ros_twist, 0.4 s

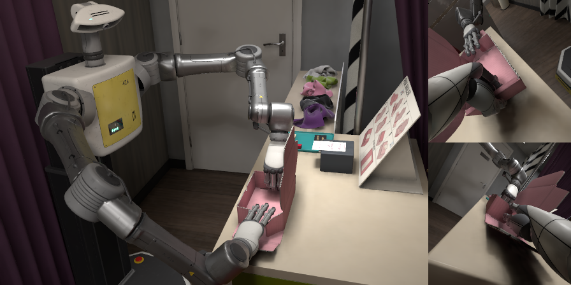R 652 -173 827, -2 56 -83, 2 83 56, 40, tips 30 104 101, 29 155 105, 5 166 110, -19 157 105. L 631 86 876, -1 20 -98, -11 97 20, 4, tips 17 -39 132, 25 -58 134, 6 -59 133, -11 -59 130. Base. Camera 995 -1055 1581, -41 81 -41, 91 42 -7

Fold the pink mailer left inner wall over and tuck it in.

right_twist: {linear: {x: -0.001, y: -0.001, z: 0.098}, angular: {x: 0.00, y: 0.00, z: 0.00}}
right_gripper: {position: 0.032}
right_thumb: {thumb_x: 0.000, thumb_y: 0.000, thumb_z: 0.000}
right_index: {index_x: -0.001, index_y: -0.004, index_z: 0.002}
right_middle: {middle_x: 0.000, middle_y: 0.000, middle_z: 0.000}
right_ring: {ring_x: 0.000, ring_y: 0.000, ring_z: 0.000}
left_twist: {linear: {x: 0.001, y: 0.000, z: -0.001}, angular: {x: 0.00, y: 0.00, z: 0.00}}
left_gripper: {position: 0.001}
left_thumb: {thumb_x: 0.000, thumb_y: 0.000, thumb_z: 0.000}
left_index: {index_x: 0.000, index_y: 0.000, index_z: 0.000}
left_middle: {middle_x: 0.000, middle_y: 0.000, middle_z: 0.000}
left_ring: {ring_x: 0.000, ring_y: 0.000, ring_z: 0.000}
cmd_vel: {linear: {x: 0.000, y: 0.000}, angular: {z: 0.000}}
